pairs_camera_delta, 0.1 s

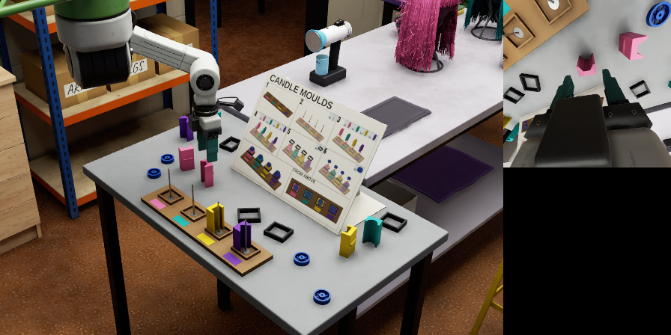R -120 -44 1873, 0 84 54, -41 -49 77, 56. Base. Camera 1944, 0 -84 -54

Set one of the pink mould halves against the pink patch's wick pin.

position x=+0 y=+15 z=+10 | base forward=+0 left=+0 turn_left=+0.0
